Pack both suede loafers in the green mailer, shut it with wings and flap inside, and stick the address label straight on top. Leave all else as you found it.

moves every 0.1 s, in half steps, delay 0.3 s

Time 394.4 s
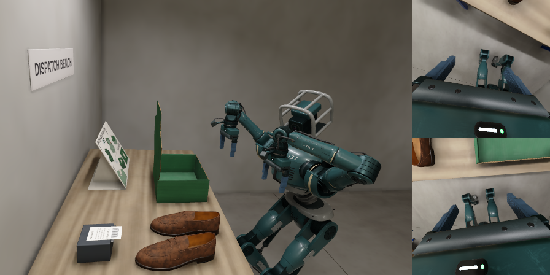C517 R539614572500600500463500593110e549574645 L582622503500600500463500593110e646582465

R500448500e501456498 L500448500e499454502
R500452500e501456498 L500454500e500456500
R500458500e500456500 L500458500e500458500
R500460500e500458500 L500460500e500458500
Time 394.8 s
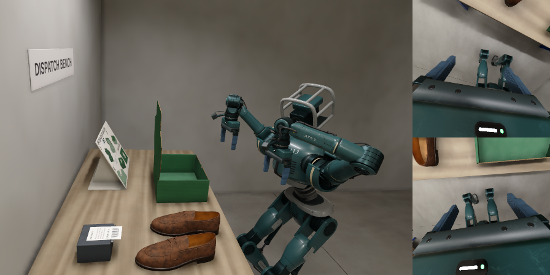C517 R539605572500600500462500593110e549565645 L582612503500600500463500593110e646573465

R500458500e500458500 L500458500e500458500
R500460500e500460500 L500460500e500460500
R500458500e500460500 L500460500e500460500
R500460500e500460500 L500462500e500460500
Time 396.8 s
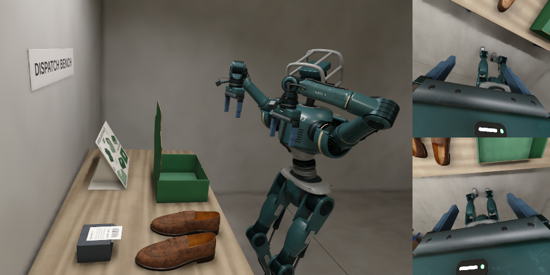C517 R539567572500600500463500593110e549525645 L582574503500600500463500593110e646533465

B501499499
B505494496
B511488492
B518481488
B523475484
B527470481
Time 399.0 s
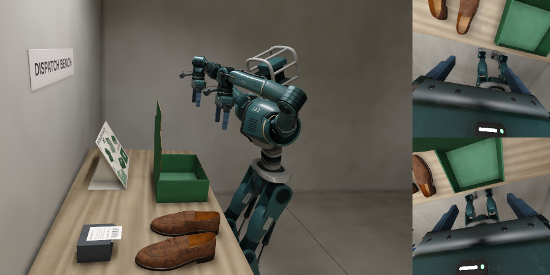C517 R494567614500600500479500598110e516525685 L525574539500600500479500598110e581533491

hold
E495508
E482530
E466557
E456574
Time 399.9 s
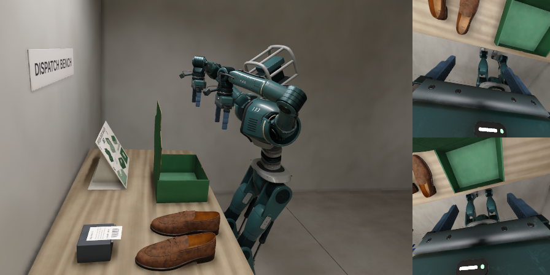C517 R494567614500600500479500598110e516525685 L525574539500600500479500598110e581533491

hold
hold
hold
hold
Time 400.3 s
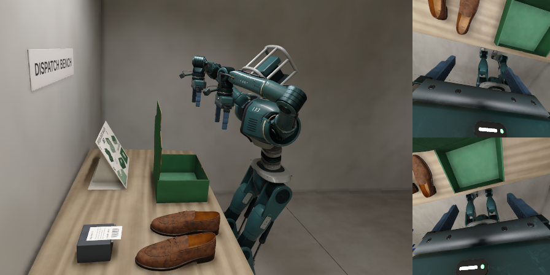C517 R494567614500600500479500598110e516525685 L525574539500600500479500598110e581533491

R494506511498508499480 L494518492
R487514525495518496500 L487538481499502502500
R476526547490530492500 L477568467498504506500
R466536564486540491500 L470592456500506506500
R460542575483550488500e511540582 L467608449500506506500e504552474
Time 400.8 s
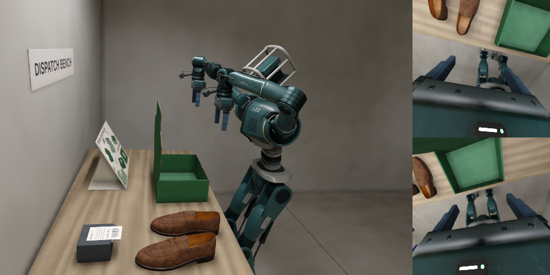C517 R493567616501600499483501598103e516525686 L524576538500600500479500598110e581533490

R458542576483552488500e518542580 L465612446499506508500e505548479
R457542578483552488500e521544575 L463612446499506510500
R456544580483552488500 L463612446497508508500e496562480
R455542578485552489500 L463612446497508508500e496562482
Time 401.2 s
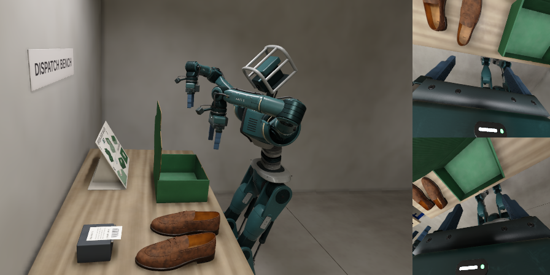C517 R486575630506599487515512598090e517532700 L517596528495600500483499599110e581543485

R454544580485554489500 L464614444499506508500
R454542580485554489500 L464612444499506508500
R454542580482552490500 L465610446497506508500
R455542578482552490500 L467610453497506508500
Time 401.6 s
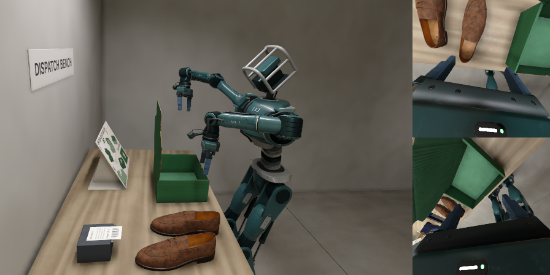C517 R476584646507596472552520583090e522542715 L509620517489599499489499599110e581555481

R454542580485552489500 L473604461497504508500e486552497
R453540577485550489500 L483582475
R458536570486546491500e520526522 L492556487501500503500
R469528555490536492500e513512513 L495526496
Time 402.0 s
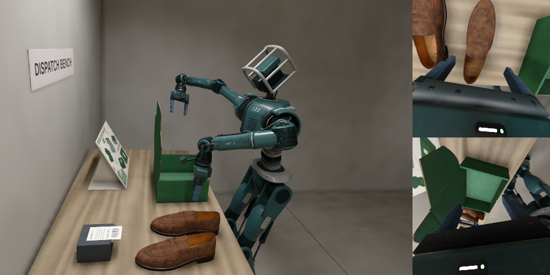C517 R467593663501591458581524553090e528553726 L502644506485599499494500600110e577564480

R480518535493522496500 L498508499499500502500
R489508515496510499500
hold
hold
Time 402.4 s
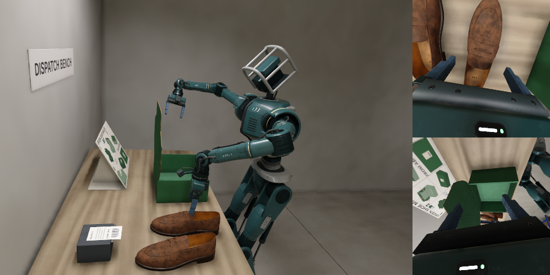C517 R459601677494587451595521524090e532558730 L501655504483599499494500600110e575570480

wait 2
L500510500
L501524503
L501546503
L499560502
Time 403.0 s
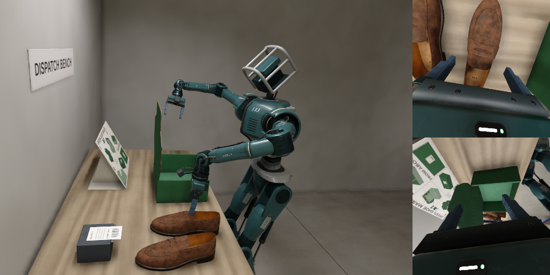C517 R458601678492586450595521522090e533559731 L501655504482598499494500600110e575570480

L500570500
L500570500
L502564501
L500550500
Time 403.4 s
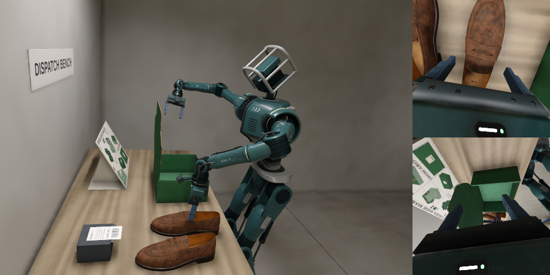C517 R458601678492586450595521522090e533559731 L501663504483598499494500600110e572573481

L500534500
L500520500
hold
hold
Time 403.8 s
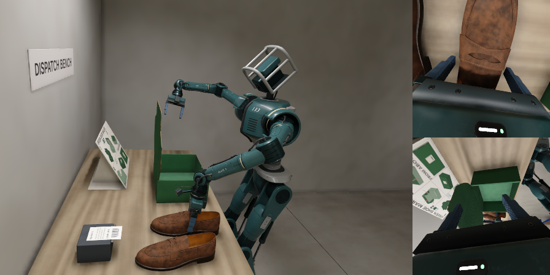C517 R458601678492586450595521522090e533559731 L501677504483598499494500600110e568579483

L500500500500500500460
L500500500500500500460
L500500500500500500460
L500500500500500500460
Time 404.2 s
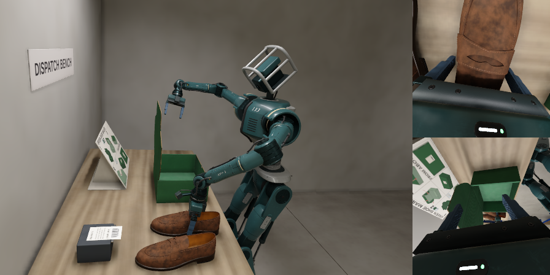C517 R458601678492586450595521522090e533559731 L501680504482598499494500600110e567580483

L500500500500500500460
L500500500500500500490
L500502500498500499490
L500502500498500499490
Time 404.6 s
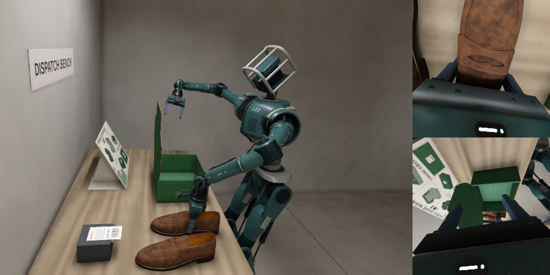C517 R458601678492586450595521522090e533559730 L501679504482598499494500600084e567580483

L500502500498500499490
R500500500 L501502498500500500490
L500502500500500500490
L500502500498500499490
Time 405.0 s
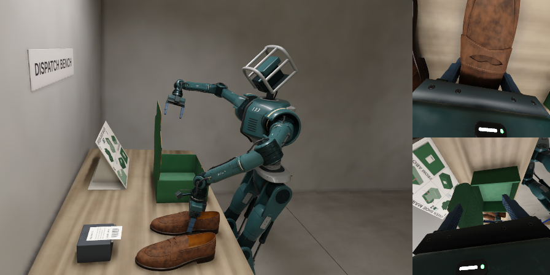C517 R458601678492586450595521522090e533559730 L501679504483598499494500600075e567580483

hold
hold
hold
hold
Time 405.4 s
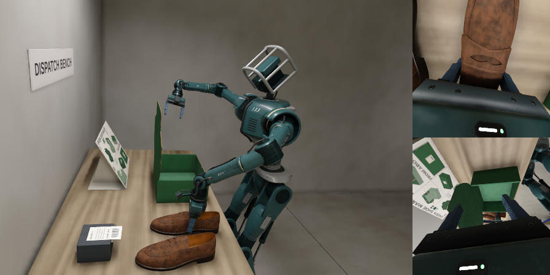C517 R458601678492586450595521522090e533559731 L501679504483598500494499600073e567580483

hold
L499492497
L501480498
L502454501
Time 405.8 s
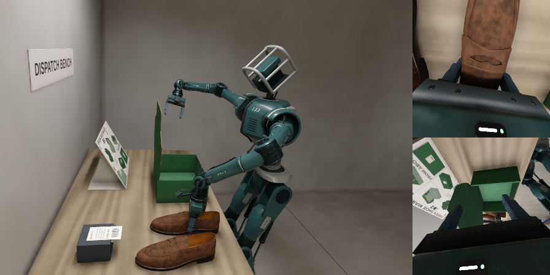C517 R458601678492586450595521522090e533559731 L501679504483598500494499600073e567580483

L509432505
L520410515
L527402528500504500500
L524408554500508500500e530466491
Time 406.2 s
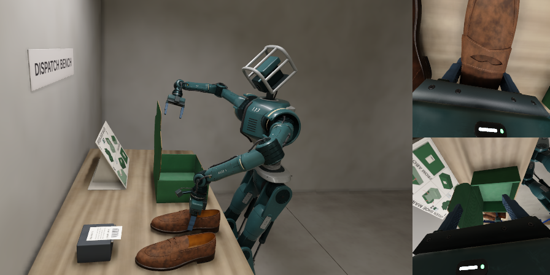C517 R458601678493586450595521522090e533559731 L501675504483599499494500600073e569579482

L520420580502512501500e507470498
L513430599500516500500e484472505
L506438608500520500500e459476516
L495454610500530500500e442480523
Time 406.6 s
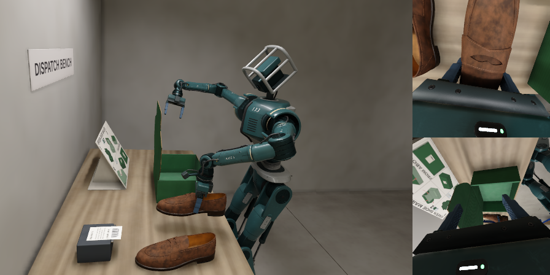C517 R458601678492586450595521522090e533559731 L506657510483599499497500600073e577572479

L482468610502540501500e428482533
L471484613502550501500e413484545
L464494613502556501500
L458496613502558501500
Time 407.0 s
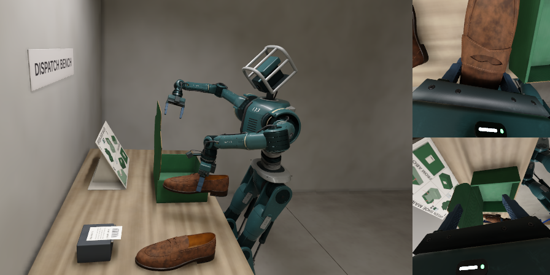C517 R458601678493586450595521522090e533559731 L508644532483599502512500599073e570567482

L458498608499558502500
L447498602499556502500e418506576
L432498597502552501500e425510578
L418498588502548501500e432512585
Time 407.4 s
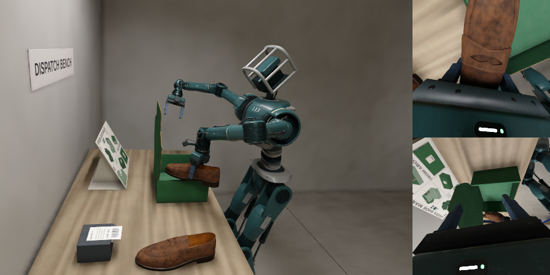C517 R458601678492586450595521522090e533559731 L501642556486599509550499587073e551565493

L409498583501546503500e438516591
L406496578501544503500
L413496572499540502500
L433496556499530502500
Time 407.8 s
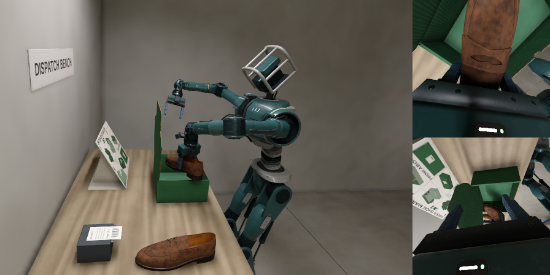C517 R458601678492586450595521522090e533559731 L487643577491599514580499560073e534568511

L456498536501518503500
L478498516502510501500
hold
hold
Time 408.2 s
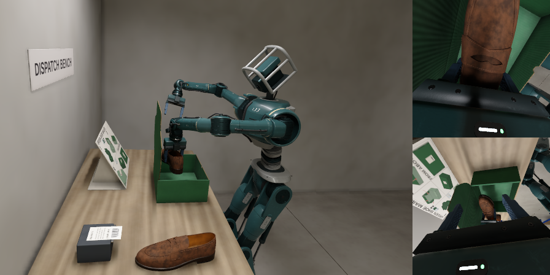C517 R458601678492586450595521522090e533559731 L470642593495599515594499534073e524573531

hold
hold
L499506497
L497516497
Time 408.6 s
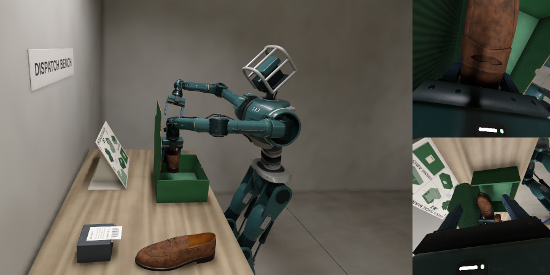C517 R458601678492586450595521522090e533559731 L467642595495599516595499530073e523574535

L496534499
L498548499
L500562500e498530512
L500568500e500532513
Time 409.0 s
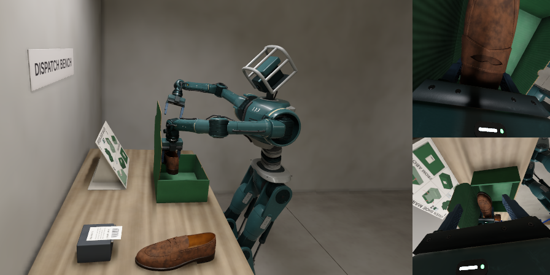C517 R458601678492586450595521522090e533559731 L466645595495599516595499530073e523575535

L501572498e502540513
L500572500e503542516
L500566500e502540520
L500558500e502536520
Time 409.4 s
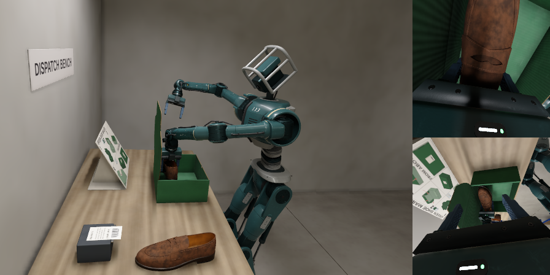C517 R458601678492586450595521522090e533559731 L466659595496599516595499530073e523582537

L500546500
L501534498
L502522501
L500512500
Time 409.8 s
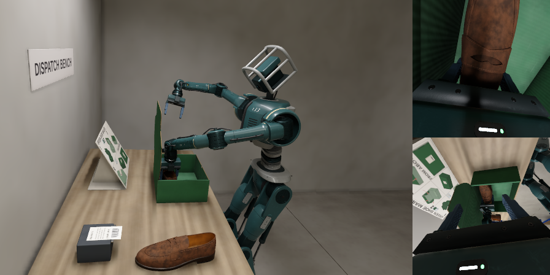C517 R458601678492586450595521522090e533559731 L466674595496599516595499530073e523591542

L500504500
hold
hold
L500502500500500500514
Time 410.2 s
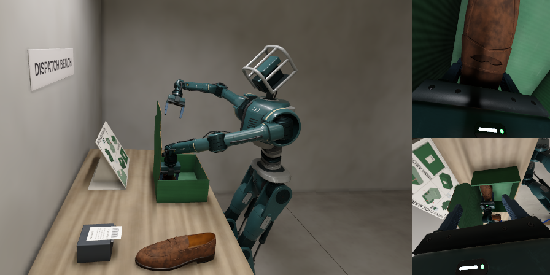C517 R458601678492586450595521522090e533559731 L466678595495598517595499530073e524595543

hold
hold
hold
L501494498
L501482498
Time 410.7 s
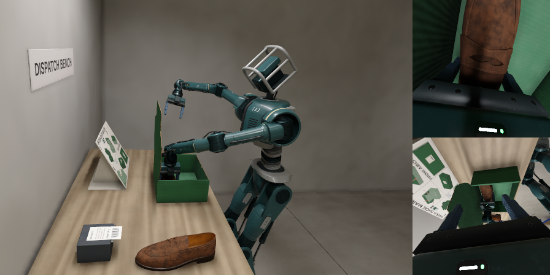C517 R458601678492586450595521522090e533559731 L466679595495598517595499530087e524595544

L500462500
L499440502
L500418500e494446475
L503402499e494436473
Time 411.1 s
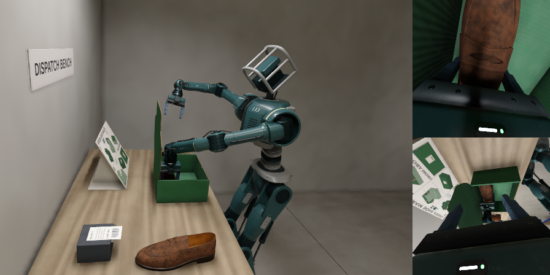C517 R458601678492586450595521522090e533559731 L466676594495598517595500530087e524594543

L514400490e504434457
L532406475500498500500
L551426449500490500523
L563452426500480500500
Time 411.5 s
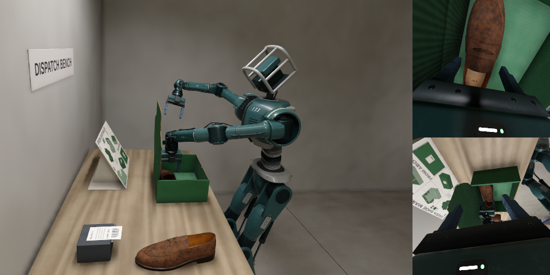C517 R458601678492586450595521522090e533559731 L467655594495598517595500530087e523580535

L565476406500466500500e551462399
L561490394501452498500
L556498388501444498500
L555502386500442500500
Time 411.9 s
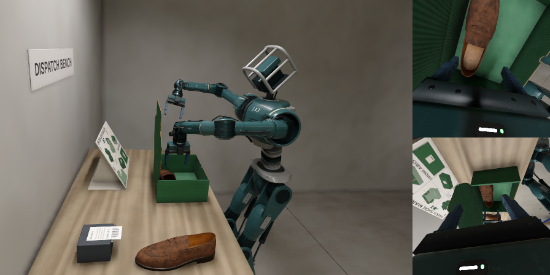C517 R458601678493586450595521522090e533559731 L478644582492598516592501540101e528572521

L551504384500442500500e582490420
L543504384499446497500e579492434
L531506382499452497500e578496444
L519512380500458500500
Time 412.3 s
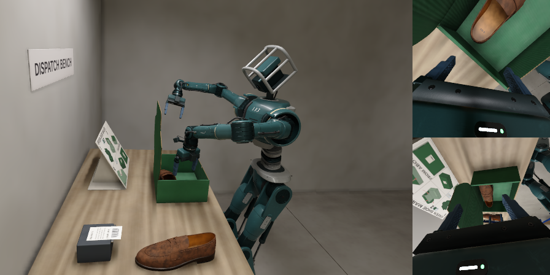C517 R458601678493586450595521522090e533559731 L490643558486598512568500573110e543568500

L510516377500464500500
L504518375499468497500
L500516374499468497500e547508478
L499516375498468499500e539506484
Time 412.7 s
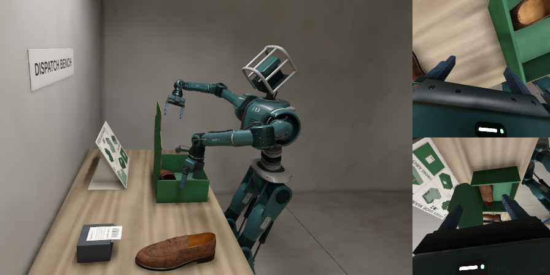C517 R458601678493586450595521522090e533559731 L495645533483598507539500592110e560567487

L500516374497470501500e536508487
L502518374500470500500e531512489
L499514375500468500500e519510494
L499516375500468500500e509510497
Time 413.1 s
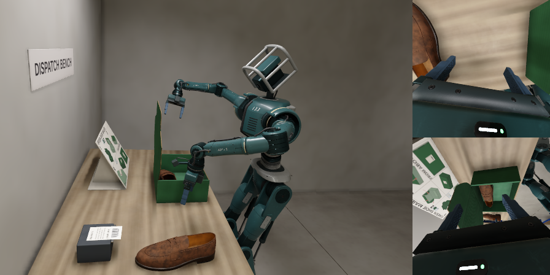C517 R458601678492586450595521522090e533558731 L495649506483599503517500599110e571570481

L501516378497470501500e500508500
L499514382497470501500
L499512401500474500500
L501510429500482500500
